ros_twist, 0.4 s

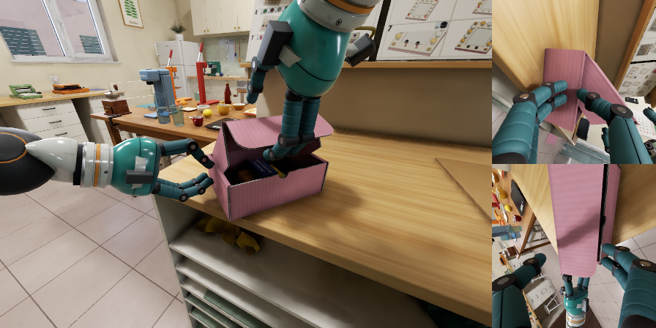R 458 -110 995, 62 12 -77, -76 -16 -63, 85, tips 0 -52 145, 12 50 147, -12 50 147. L 512 -14 894, 37 -86 -36, 15 -33 93, 13, tips 0 13 144, 12 -18 147, -12 -18 147. Base. Head -13 28. Camera 197 -21 1069, 86 -20 -47, -23 -97 0

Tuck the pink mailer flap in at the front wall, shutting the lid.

right_twist: {linear: {x: 0.045, y: 0.008, z: 0.070}, angular: {x: -0.12, y: 0.62, z: 0.00}}
right_gripper: {position: 0.076}
right_thumb: {thumb_x: 0.000, thumb_y: 0.014, thumb_z: 0.000}
right_index: {index_x: 0.000, index_y: -0.011, index_z: 0.000}
right_middle: {middle_x: 0.000, middle_y: -0.009, middle_z: 0.000}
left_twist: {linear: {x: 0.003, y: -0.016, z: -0.018}, angular: {x: 0.00, y: 0.00, z: 0.00}}
left_gripper: {position: 0.020}
left_thumb: {thumb_x: 0.000, thumb_y: 0.019, thumb_z: 0.005}
left_index: {index_x: 0.000, index_y: 0.000, index_z: 0.000}
left_middle: {middle_x: 0.000, middle_y: 0.000, middle_z: 0.000}
cmd_vel: {linear: {x: 0.000, y: 0.000}, angular: {z: 0.000}}
head: {pan: 0.00, tilt: 0.00}
